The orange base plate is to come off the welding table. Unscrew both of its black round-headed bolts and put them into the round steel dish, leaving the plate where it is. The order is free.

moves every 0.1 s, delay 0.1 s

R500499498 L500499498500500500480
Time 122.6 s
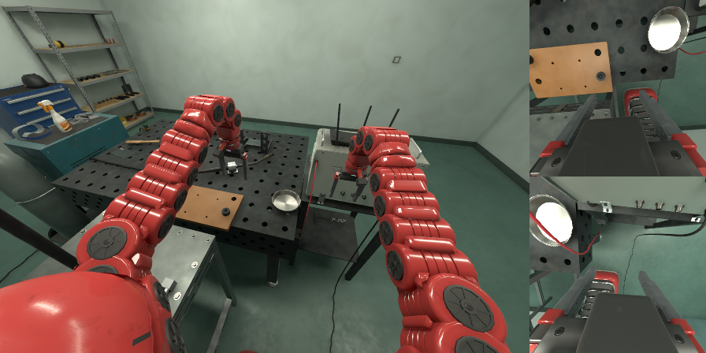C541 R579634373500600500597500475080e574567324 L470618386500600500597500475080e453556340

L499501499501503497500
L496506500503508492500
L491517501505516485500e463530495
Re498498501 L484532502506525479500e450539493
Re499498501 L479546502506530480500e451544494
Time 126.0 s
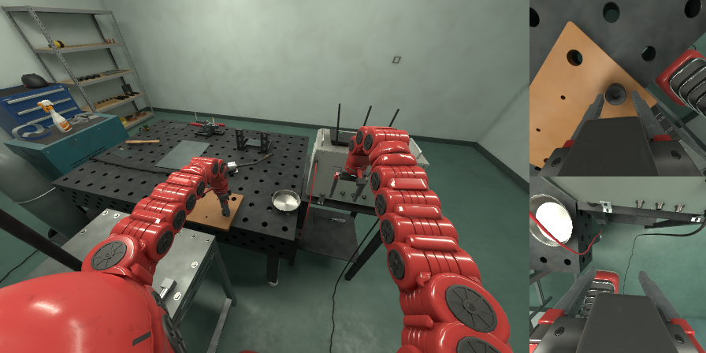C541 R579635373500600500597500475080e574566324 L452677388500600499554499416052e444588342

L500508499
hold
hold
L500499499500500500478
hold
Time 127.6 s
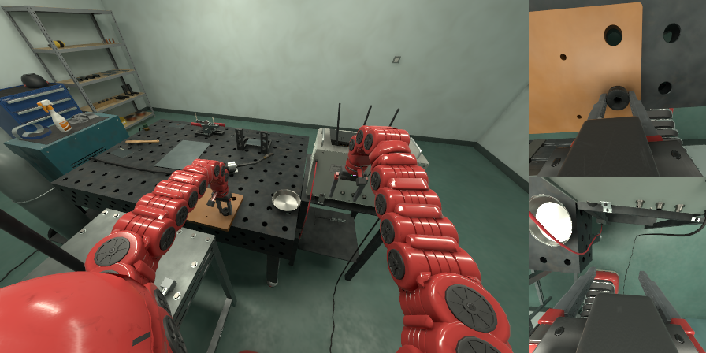C541 R579634373500600500597500475080e574566324 L451679388500600500599500488039e445588343

Re498496502 L500498498500425499500e499506501
Re499502502 L500498498500425499500e501503502
L500498499500425499500e498505501
L499498498500424499500e499504501
L499498499500424499500e499501502
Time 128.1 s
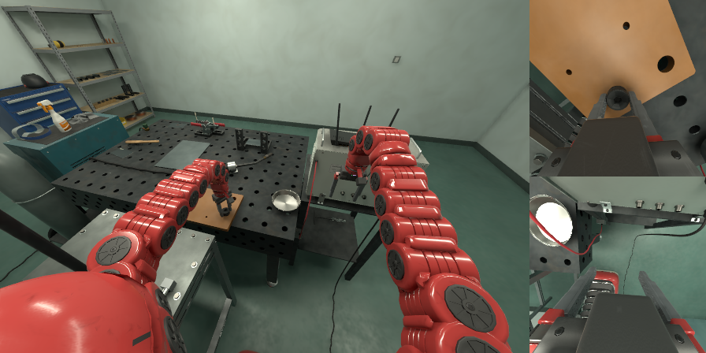C541 R579635373500600500597500475080e574567323 L452680388500600500562500579039e445588343

L499498498500424499500e498504501
L499498498500424499500
L499498498500424499500e498503501
L498498498500424500500e501501503
L498498498500424500500
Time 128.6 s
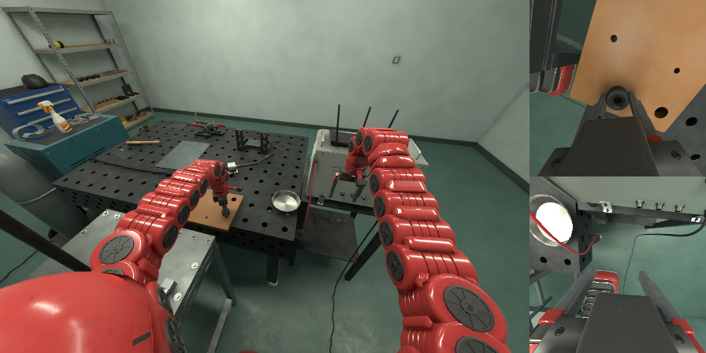C541 R579635373500600500597500475080e574568323 L452680389500600500464500593039e445588344

L498498498500428500500
L498498498500447500500e506490507
hold
R499499498 L499498497500488500500
hold
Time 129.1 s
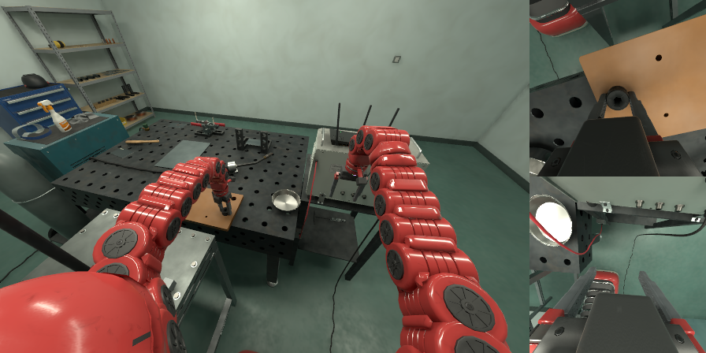C541 R579634373500600500597500475080e574567324 L451679389500600500409500543039e447583346

L498498497
hold
L499498497500513500510
L499498497500535500509
L499498497500557500500
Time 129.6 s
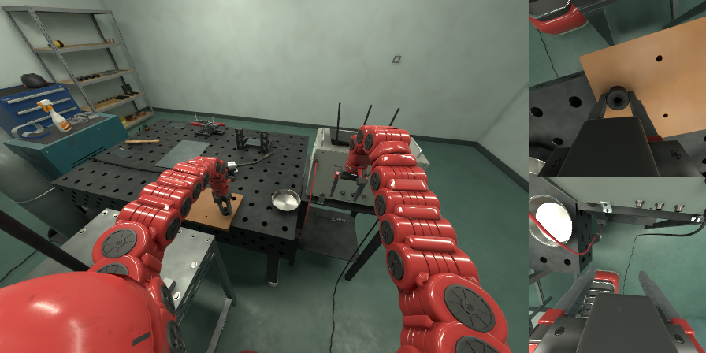C541 R579634373500600500597500475080e574567323 L451679389500600500411500546045e447583346

L499499498500570500500
L501499500501575500500
L500499499500575500500
L501499500500576500500
L500498499500576500500
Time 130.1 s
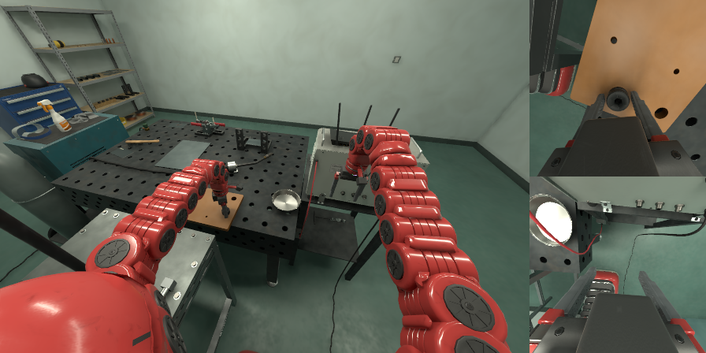C541 R579634373500600500597500475080e574567324 L451679389500600500484500599048e444589343

L500499498500576500500
L501499498500576499500
L500499498500576500500
L500498499500576500500
L500498499501576500500
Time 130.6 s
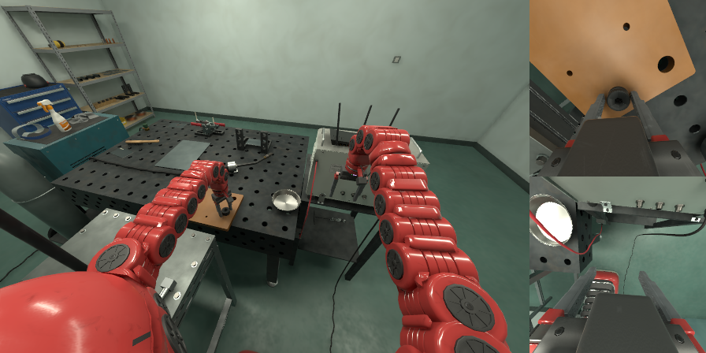C541 R579634373500600500597500475080e574567324 L451679388500600500577500564048e444592342

L501498499500576500500
L501498499500576500500
L501498499500576500500
L500498499501576500500
L500499499501576500500
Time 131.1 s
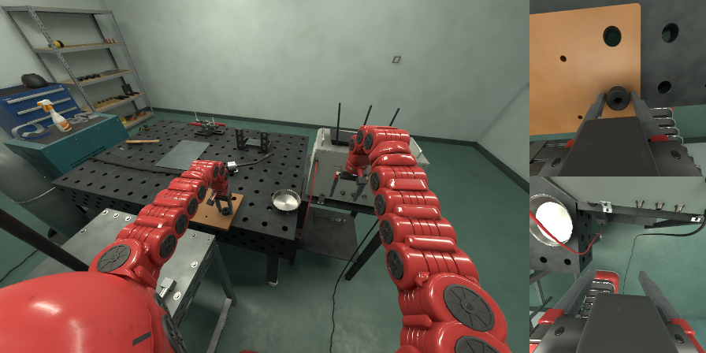C541 R579634373500600500597500475080e574567324 L452679389500600500594500466048e444593342

L500499498501576500500
L500499498500576501500
L500498499500576501500
L500498499500576500500
L501498499500576500500
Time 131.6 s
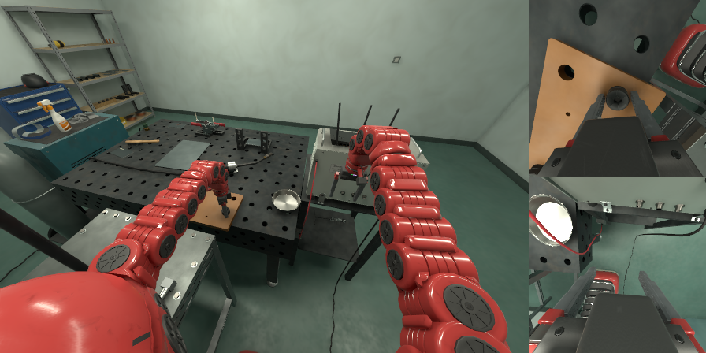C541 R579634373500600500597500475080e574567324 L451679389500600500518500402048e444593342

L500498499501576500500
L500498498501551500482
L500498498501507500500
L501498498500464500500
L501498499500437500500
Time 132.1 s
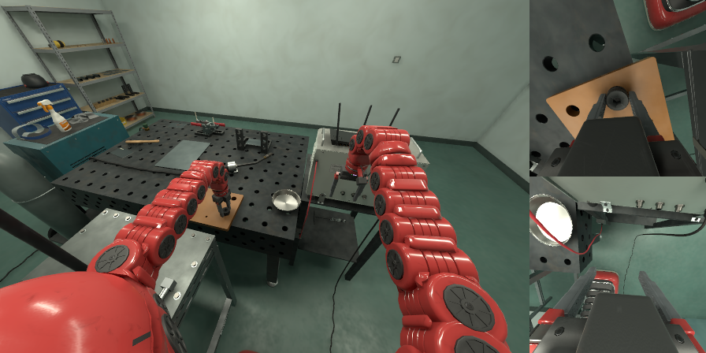C541 R579634373500600500597500475080e574567324 L452679389500600500453501412040e443593342

Re499498501 L500498498500427500500e502503503
L500498498500425500500
L500498498500424500500
L500498499500424499500
L500498499500424499500
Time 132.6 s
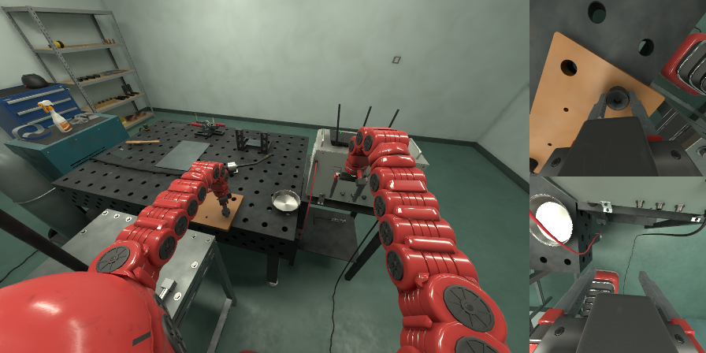C541 R579635373500600500597500475080e574568324 L451680389500600501547501412039e444594341

L500498499500424499500
L500498499500424499500
L500498499500423499500e500501503
L500498499500424499500
L500498499500424499500
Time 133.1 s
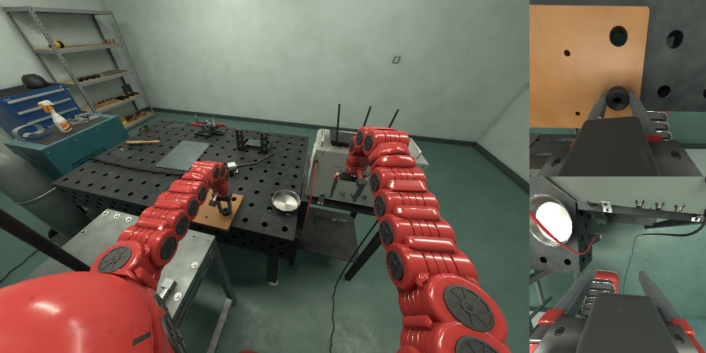C541 R579635373500600500597500475080e574567324 L451679389499600500600501496039e444594341

L500498499500424499500
L500498499501423499500
L500498499501423499500
L500498499501424499500
L499498499501424499500
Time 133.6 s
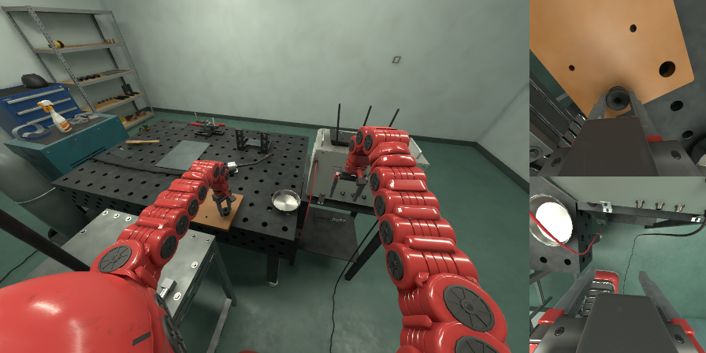C541 R579635373500600500597500475080e574567324 L452679388500600500554501584039e444594342

L499498499501424500500
L499498499501424500500e501511498
L499498499501424500500
L500498499501424500500
L500498499501424500500
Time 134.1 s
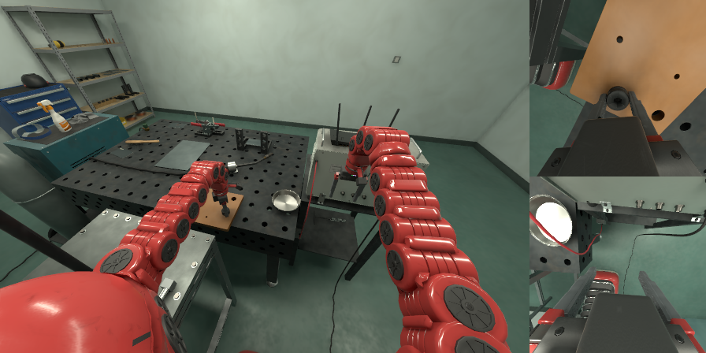C541 R579634373500600500597500475080e574567323 L452679388500600500455501589039e444596341

L499498498501436500500
L499499498500458500500
hold
hold
hold
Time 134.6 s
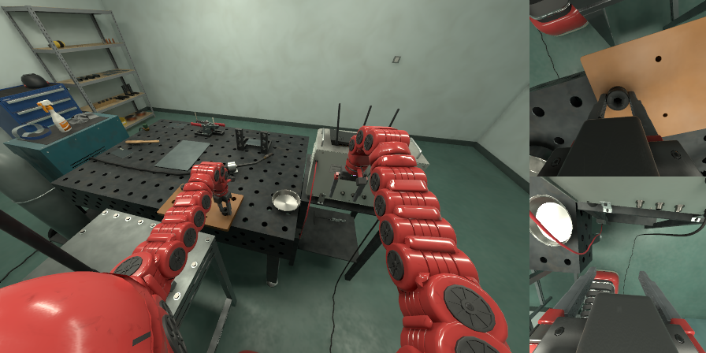C541 R579634373500600500597500475080e574567324 L451679389501600500409501542039e446603339

hold
L500499498501523500510
L500499498501546500509
L500499498501566500500
L500498499500573500500
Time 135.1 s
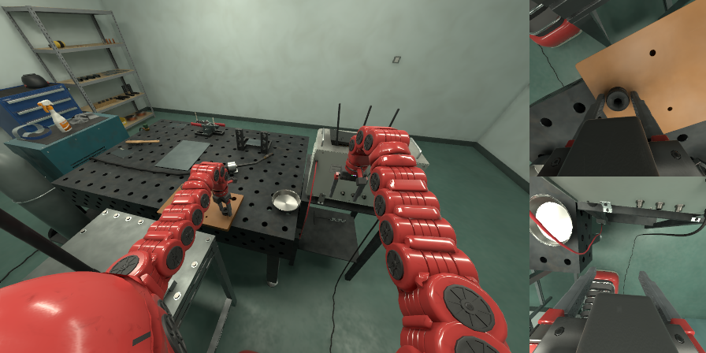C541 R579634373500600500597500475080e574567324 L451679389500600501423500564048e445601339

L500498498500576501500
L501498499500576500500
L500497498500576500500
L500497499501576500500
L500499498500576500500
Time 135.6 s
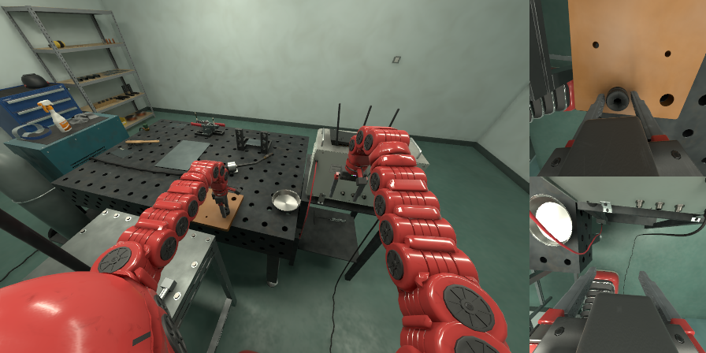C541 R579634373500600500597500475080e574567324 L451678389500600500515500599048e443594341

L500499498500576500500
L501498499500576500500
L501498499500576500500
L501498499500576500500
L500498498501576500500
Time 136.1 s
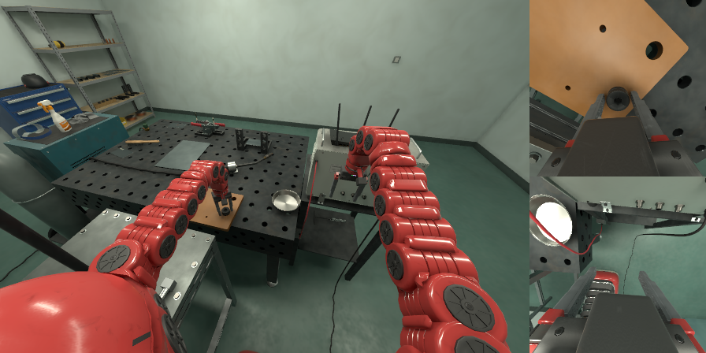C541 R579634373500600500597500475080e574567324 L452679389500600500593500537048e443593342

L500498498501576500500
L499498498501576500500
L500498499500576501500
L500498499500576501500
L501498499500576501500
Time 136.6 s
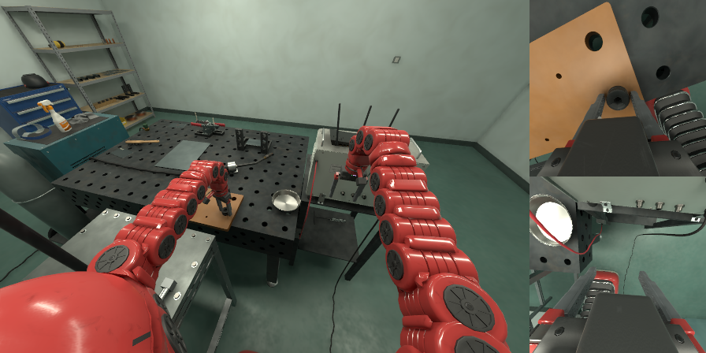C541 R579634373500600500597500475080e574567324 L451679389500600500579500439048e443593342

L500499499500576500500
L500499499500576500500
L500499499501576500500
L500498499501576500500
L500498498501569500482
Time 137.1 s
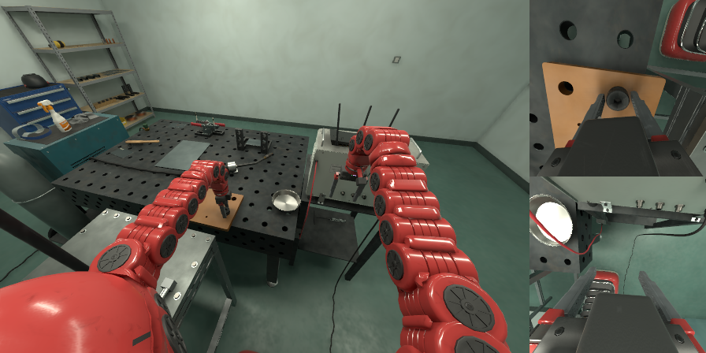C541 R579634373500600500597500475080e574567324 L452679389500600500487500401048e444593342

L500498498500530500500
L500498498500485500500
L500498498500448500500
L500498498500431500500e501502502
L500498498500425500500
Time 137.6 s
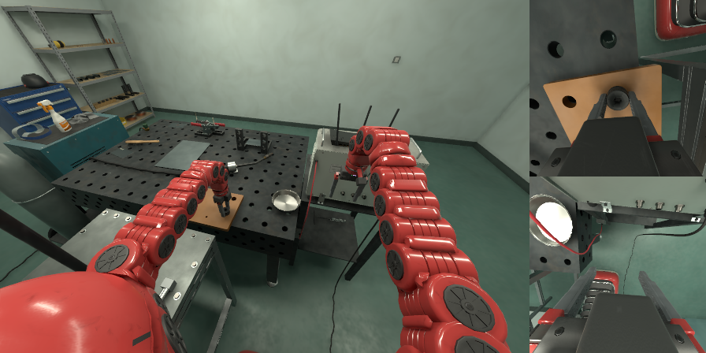C541 R579634373500600500597500475080e574567324 L451679389500600500477500403039e443592342

L500498498500424500500
L500498499500424499500
L500498499500424499500
L500498499500424499500e502503502
L500498499500424499500
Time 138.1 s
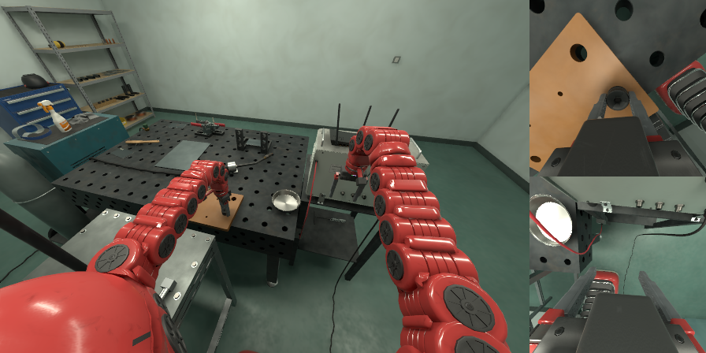C541 R579634373500600500597500475080e574567324 L451679389500600500572500430039e444592342

L500498499500424499500
L500498499500424499500
L500498499500424499500e500506501
L500498499500423499500
L500498499500423499500
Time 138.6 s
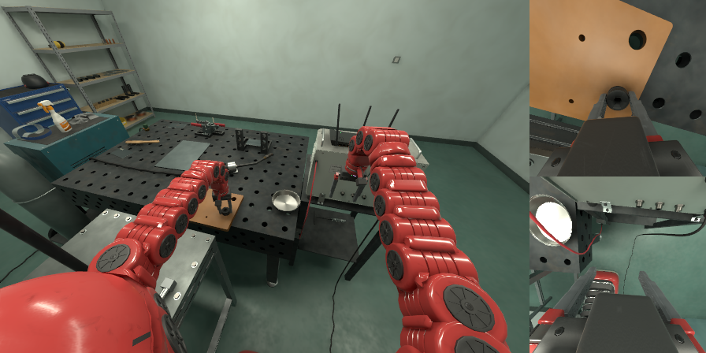C541 R579634373500600500597500475080e574567324 L451678389500600500596500526039e444592342

L499498499501423499500
L499498499501424499500
L499498499501424500500e500507500
L499498499501424500500
L499498499501424500500
